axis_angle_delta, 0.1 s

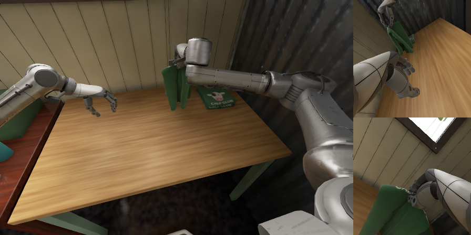R 771 -191 286, 46 0 -89, 89 -1 46, 1, tips 18 46 132, 24 63 136, 6 64 135, -11 58 132. L 665 167 167, 1 -9 -100, -28 96 -9, 50, tips 13 -18 135, 24 -83 136, 6 -83 136, -11 -84 131. Base. Head -14 45. Camera 136 -20 594, 69 -17 -71, -25 -97 0

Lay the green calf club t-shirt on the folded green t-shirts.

right position: 0.0 0.0 0.0; gripper: 0.0; thumb: 0.2 2.3 -1.1; index: -0.2 -1.8 -0.7; middle: 0.0 -0.8 -0.3; ring: 0.0 0.0 0.0
left position: 0.4 -1.0 1.2; rotation: -0.35 0.50 0.79 4.1; thumb: 0.0 0.0 0.0; index: 0.0 0.0 0.0; middle: 0.0 0.0 0.0; ring: 0.0 0.0 0.0
base: 0.0 0.0 0.0
